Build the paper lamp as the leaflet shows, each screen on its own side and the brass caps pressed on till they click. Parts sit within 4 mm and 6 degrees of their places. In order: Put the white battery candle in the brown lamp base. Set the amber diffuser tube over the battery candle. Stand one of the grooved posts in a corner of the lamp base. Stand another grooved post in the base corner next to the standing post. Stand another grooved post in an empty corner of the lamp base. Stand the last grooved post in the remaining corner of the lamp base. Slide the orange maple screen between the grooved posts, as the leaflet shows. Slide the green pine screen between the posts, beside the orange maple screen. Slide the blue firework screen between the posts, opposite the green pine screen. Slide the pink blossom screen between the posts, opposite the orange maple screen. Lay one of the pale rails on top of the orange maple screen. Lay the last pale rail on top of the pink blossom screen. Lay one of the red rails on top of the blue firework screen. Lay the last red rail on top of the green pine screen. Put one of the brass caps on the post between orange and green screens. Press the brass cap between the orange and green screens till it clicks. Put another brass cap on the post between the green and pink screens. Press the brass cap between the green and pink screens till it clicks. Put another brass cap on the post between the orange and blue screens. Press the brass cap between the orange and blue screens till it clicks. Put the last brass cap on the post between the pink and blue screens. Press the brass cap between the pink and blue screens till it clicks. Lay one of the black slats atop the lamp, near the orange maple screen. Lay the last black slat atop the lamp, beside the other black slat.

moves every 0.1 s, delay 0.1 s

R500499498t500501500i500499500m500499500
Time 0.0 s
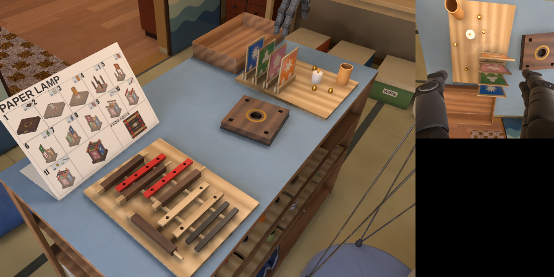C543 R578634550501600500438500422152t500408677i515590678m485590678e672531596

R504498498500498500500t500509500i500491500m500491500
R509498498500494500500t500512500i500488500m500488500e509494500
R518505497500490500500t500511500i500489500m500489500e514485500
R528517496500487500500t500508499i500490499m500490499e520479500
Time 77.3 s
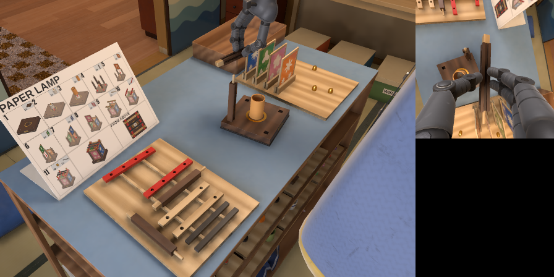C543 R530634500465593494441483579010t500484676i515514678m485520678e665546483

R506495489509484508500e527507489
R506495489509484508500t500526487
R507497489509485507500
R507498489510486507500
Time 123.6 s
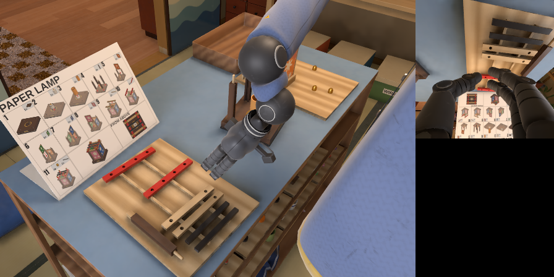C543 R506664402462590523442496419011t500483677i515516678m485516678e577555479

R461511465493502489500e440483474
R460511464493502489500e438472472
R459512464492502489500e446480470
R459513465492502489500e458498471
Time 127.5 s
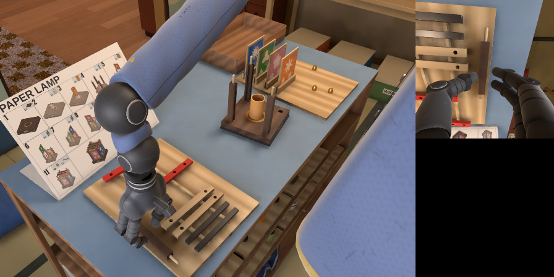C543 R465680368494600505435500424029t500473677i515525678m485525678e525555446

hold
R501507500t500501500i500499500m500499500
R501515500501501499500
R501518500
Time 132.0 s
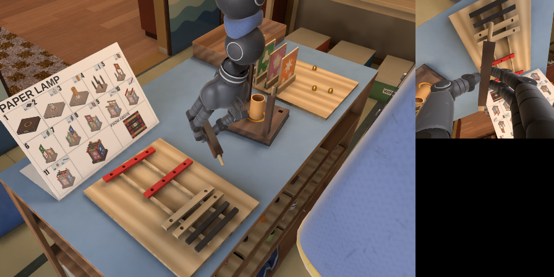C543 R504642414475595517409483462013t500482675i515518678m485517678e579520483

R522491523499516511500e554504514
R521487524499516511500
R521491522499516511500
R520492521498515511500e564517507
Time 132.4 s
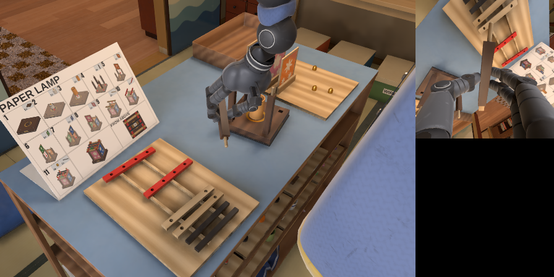C543 R513637425465591523407468485013t500482675i515518678m485517678e600520489

R520492522498515512500e572524504
R520492522498515512500e575523502
R520492521497515513500e578520497
R519494520496514513500t500526487m500475488e584522492
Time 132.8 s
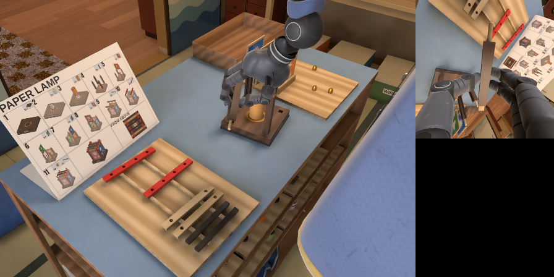C543 R521634435456585529413452507013t500482675i515518678m485517678e625527491

R519496519496513513500e588526486
R518493519496513514500e590525478
R518495519496513514500e590526473
R517496519495513515500e590525467
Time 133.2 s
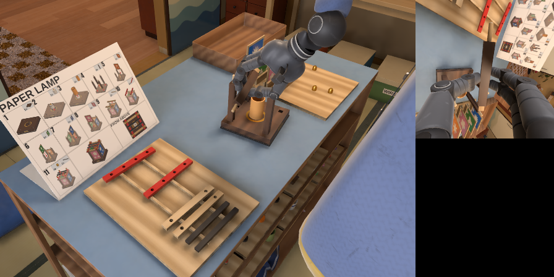C543 R529632444447578534426438527013t500482675i515518678m485517677e656535486

R517496519494512515500
R517496519494512515500
R517496519495511516500
R516498519494511516500
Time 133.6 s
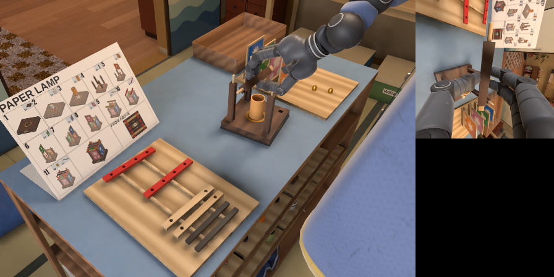C543 R537631453440570539447429546013t500482675i515518678m485517677e686542474

R516499519494510516500
R515500518493510517500
R516500518493510517500
R516501518493509517500
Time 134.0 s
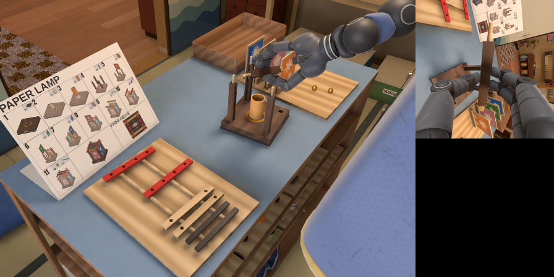C543 R544631462433560543471425560013t500482675i515518678m485517677e705546462

R515503518493509517500
R515504517493508516500
R515504517493508516500
R514505516492508517500e511499491
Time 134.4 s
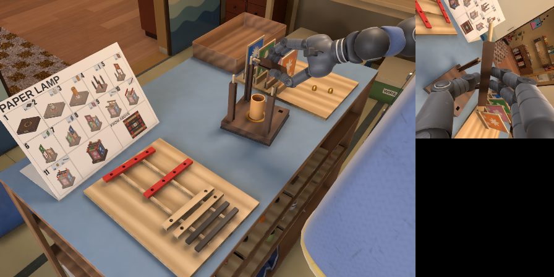C543 R551632470426549546497429570013t500482675i515518678m485517677e714546455

R514508515491508517500e506500495
R514509515491507516500e504503495
R514510515491506516500
R514511514491506516500
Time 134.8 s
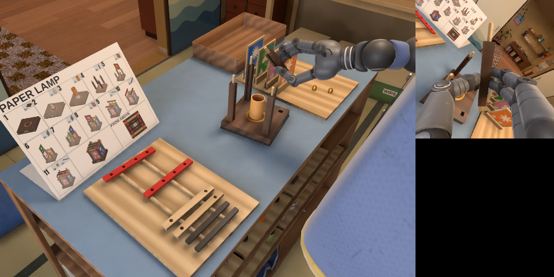C543 R557635477421538549521441578013t500482675i515518678m485517677e717546452

R513513514491506517500
R512516514491505517500
R511520513491504516500
R511523512491504516500
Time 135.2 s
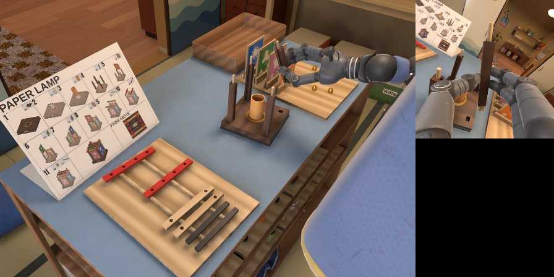C543 R562641484418525551539460583013t500482675i515518678m485517677e717551451

R510527511490504516500
R508532509490503516500e482529506
R506535507491503515500e479533506
R504531504494502511500e481530504
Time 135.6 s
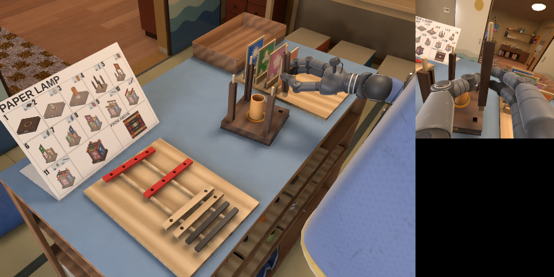C543 R567653489415513552550484585013t500482675i515518678m485517677e712561453

R502524502496502507500
R501512500498501504500
hold
R499498499500501500500
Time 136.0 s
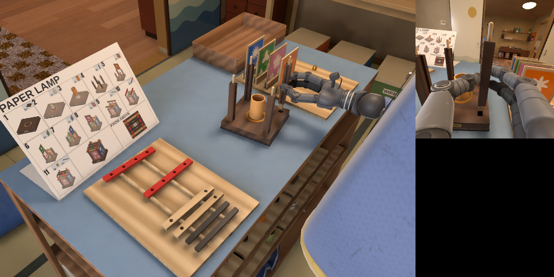C543 R568663491415507552552496585013t500482675i515518678m485517677e706571454

R499498499
hold
hold
hold
hold
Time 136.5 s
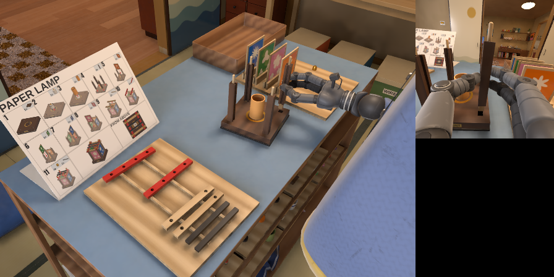C543 R568663491416507553553496585013t500482675i515518678m485517677e706571454

Rt500526488m500474488
R499498498
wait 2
R500498499
hold
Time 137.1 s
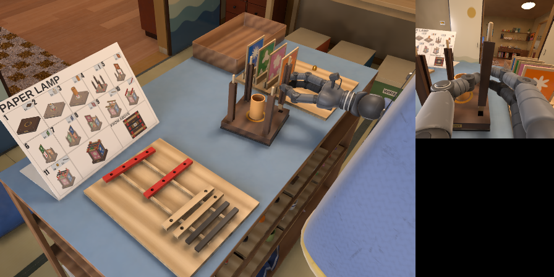C543 R568663491416507553553496585013t500482675i515518678m485517677e706571454

R500500498
R501504496501502499500
R501505496501503498500
hold
hold
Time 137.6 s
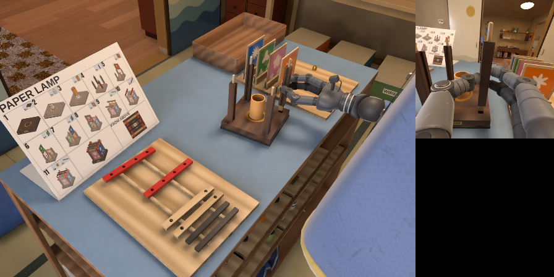C543 R568665490417508555555495584013t500482676i515518678m485517677e705572454

R500499498
hold
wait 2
R500502499
R499507499
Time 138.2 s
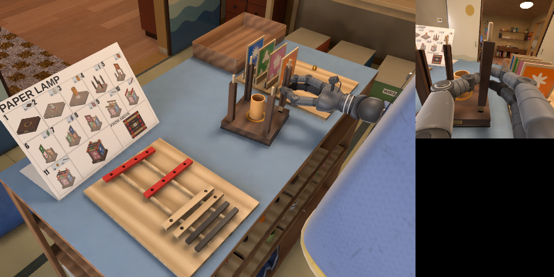C543 R568665490417508555555495583013t500482676i515518678m485517677e705572454

R499510499
R500510499500501501500
R500510499
R500510498
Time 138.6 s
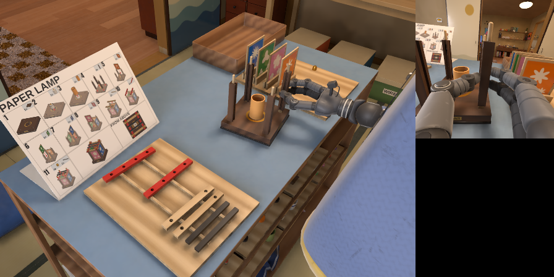C543 R568670490417507556556495583013t500482676i515518678m485517677e702577453

R500506498
hold
R500500499500500499500
hold
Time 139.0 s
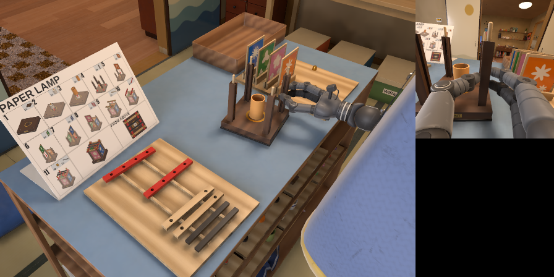C543 R568672490417507556556495583013t500482676i515518678m485517677e702578453

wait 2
Rt500514495i500487495m500487495
Rt500501500i500499500m500499500
Rt500499500i500501500m500501500
Rt500498500i500503500m500503500
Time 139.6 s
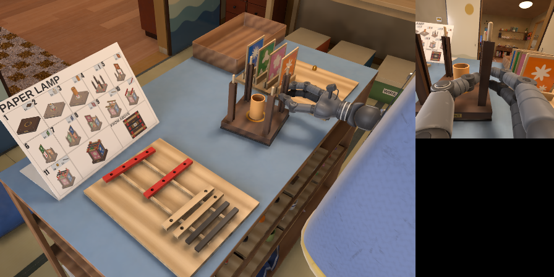C543 R568672490417507556555495583015t500481676i515518678m485517678e702578453

Rt500497499i500503499m500503499
R500499498t500494500i500507500m500507500
Rt500494500i500505500
hold
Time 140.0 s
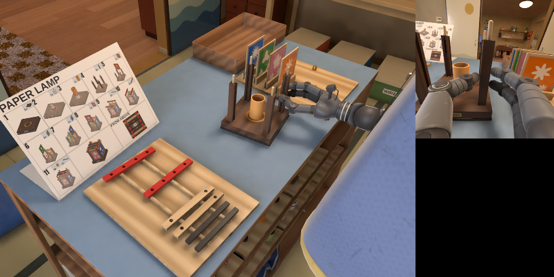C543 R568672490417508556556495583023t500477676i515522678m485521677e702578453

R500498499
hold
R505497496
R513496490e506494499
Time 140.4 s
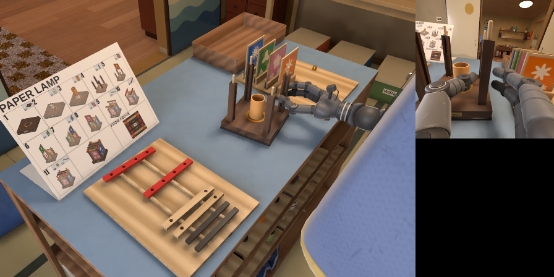C543 R568672490417508556556495583031t500472676i515526678m485526678e702578453

R520492486501500498500
R522487484501499495500
R521483488502499491500t500504500i500495500m500496500
R515479497503498486500
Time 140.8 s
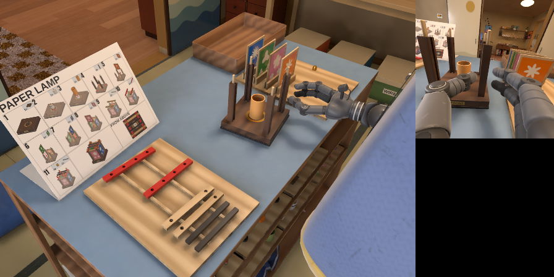C543 R577669485418512556555491583031t500472676i515526678m485526678e707572452

R509478504503497482500i500495500m500496500
R506479509503497481500t500504500i500496500m500495500
R504481512503496481500t500504500
R502483514502495481500t500501500i500498500m500499500
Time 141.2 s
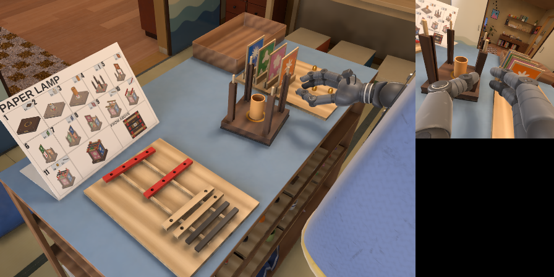C543 R581661487421529554548474584020t500477676i515520678m485520678e718556449

R501484515502494481500t500508497i500492497m500493498
R501484516502494481500t500501500i500498500m500498500
R500486516501494481500t500507498i500495498m500494498
R499487517501493482500t500497502i500504501m500503501
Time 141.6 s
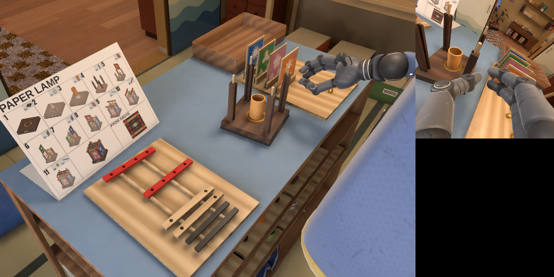C543 R582656495428548550533460586011t500482675i515515677m485516677e725542446

R499487518501492482500
R499488519501492481500
R498489519500492481500t500499501
R497490520499491482500
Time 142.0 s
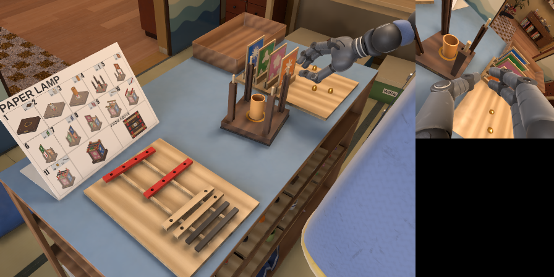C543 R582652503437564544512452587016t500480676i515518678m485518678e726536445

R497490520499491483500
R496491520499490483500e481498519
R496492520499490482500e477498523
R495491520498490482500e472499526
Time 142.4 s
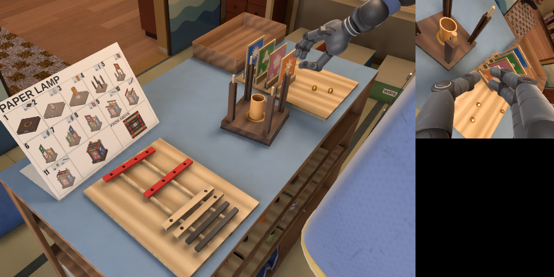C543 R581649512449578535488453587016t500480677i515519678m485519678e722535450

R495493519497490483500
R494493520497489484500
R494495520497488484500
R494495520496488484500
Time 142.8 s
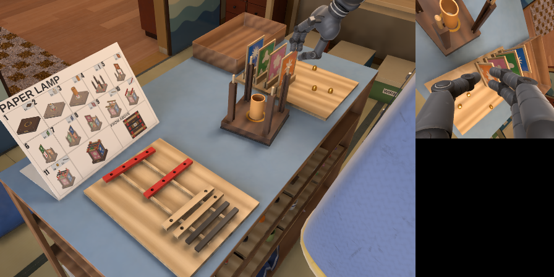C543 R580647521463589526464461585016t500480677i515519678m485519678e710534460

R494496519496488484500
R493496518495488485500
R493498518495488485500
R493499517495488485500e448496527
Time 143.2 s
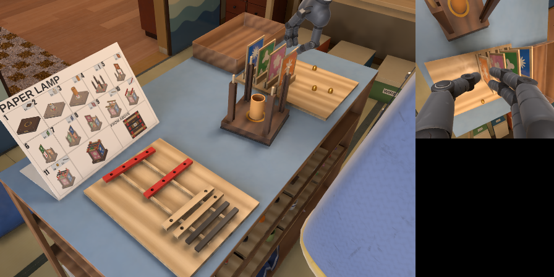C543 R579646529479597515443476578016t500480677i515519678m485519678e694534471

R493501515494488486500e449495524
R494502513494488487500e449496522
R495505509495490489500e456498517
R496505505496492492500e464496513
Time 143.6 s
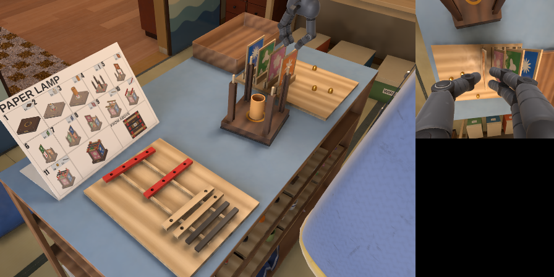C543 R578647536496600504427494568016t500480677i515519678m485519678e675532481

R497503501497495495500e476497508
R499500499
hold
hold
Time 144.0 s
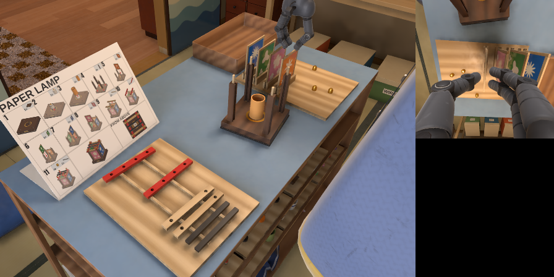C543 R578648537502600501423501564016t500480677i515519678m485519678e666530484

hold
hold
R499506500
R500513500500499501500
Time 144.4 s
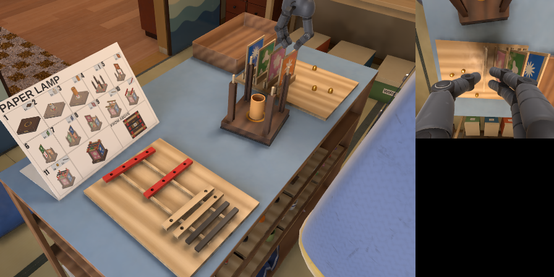C543 R577649537502600501423501564016t500480677i515519678m485519678e665530484

R501516500
R501514499
R500511499
R500509498
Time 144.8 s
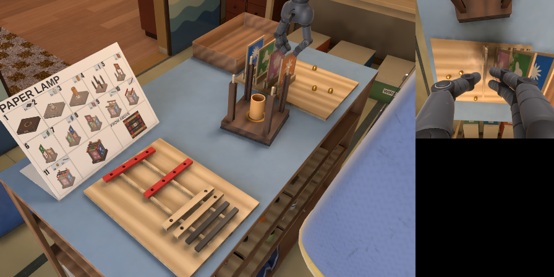C543 R578656538501600500422500563016t500480677i515519678m485519678e664533484

R500505498
hold
hold
Rt500505499i500497500m500496500
Ri500496500
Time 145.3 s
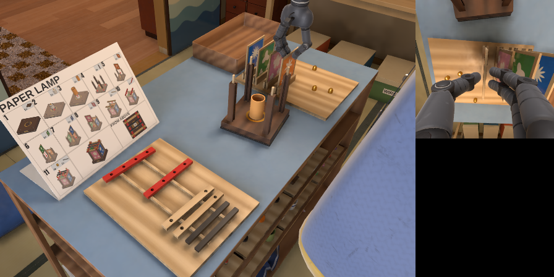C543 R578658538501600501422500563016t500480677i515519678m485519678e664535484

Rt500505500m500495500
Rt500504500i500496500m500495500
Rt500504500i500496500m500495500
Rt500505500i500496500m500495500
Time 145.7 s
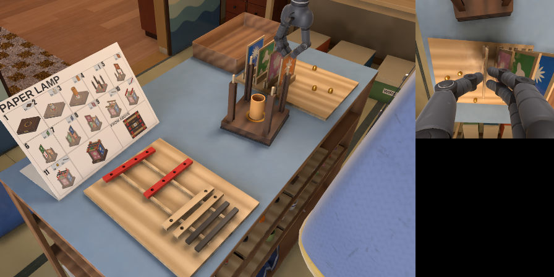C543 R578658538501600501422500563005t500486676i515514678m485513678e664535484

Rt500499500i500496500m500499500
Rt500501500i500499500m500499500
R500499498t500512494i500492496m500490495
Rt500524488i500484493m500482492
R499497498t500530482i500478489m500476488
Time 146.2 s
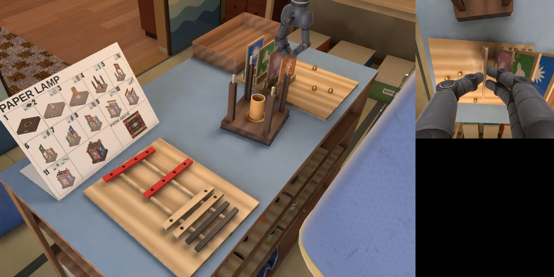C543 R578658538501600501422500563000t500488676i515511678m485511678e664535484

R499490498t500529483
R500483498i500478489e499492501
R500477498t500528484
R500474499
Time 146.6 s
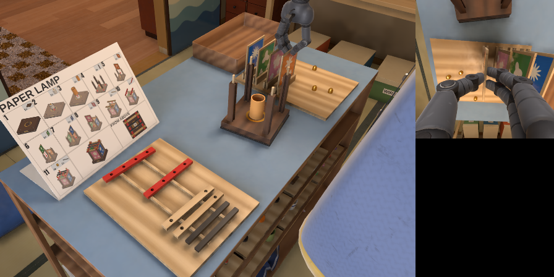C543 R578654538501600501422500563000t500490676i515511677m485510678e665533484

R500477499
R500483498e498491501
R499490498e494491503
R499495499
